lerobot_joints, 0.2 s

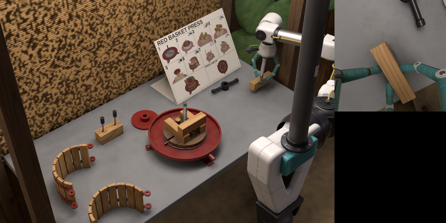R joints 92 72 -93 91 89 -86 78, 560 -546 55, 0 0 -100, 51 -86 1, 35, tips 0 -22 198, 24 14 200, -19 10 199. Torso joints 314. Base. Camera -540 884 1422, 59 -47 -66, -63 -78 -1
{"j1.pos": 92.3, "j2.pos": 71.9, "j3.pos": -93.0, "j4.pos": 90.5, "j5.pos": 88.8, "j6.pos": -85.5, "j7.pos": 77.8, "grip.pos": 20, "thumb_x.pos": 0.0, "thumb_y.pos": -22.4, "thumb_z.pos": 198.4, "index_x.pos": 23.6, "index_y.pos": 13.7, "index_z.pos": 199.7, "middle_x.pos": -19.4, "middle_y.pos": 10.0, "middle_z.pos": 198.6, "t1.pos": 314.1, "forward.pos": 0.0, "left.pos": 0.0, "turn_left.pos": 0.0}

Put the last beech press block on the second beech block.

{"j1.pos": 95.7, "j2.pos": 69.8, "j3.pos": -93.3, "j4.pos": 97.8, "j5.pos": 89.8, "j6.pos": -88.5, "j7.pos": 87.1, "grip.pos": 12, "thumb_x.pos": 0.0, "thumb_y.pos": -19.5, "thumb_z.pos": 197.4, "index_x.pos": 12.4, "index_y.pos": 6.7, "index_z.pos": 196.4, "middle_x.pos": -13.5, "middle_y.pos": 9.8, "middle_z.pos": 197.5, "t1.pos": 312.3, "forward.pos": 0.0, "left.pos": -0.1, "turn_left.pos": 0.0}
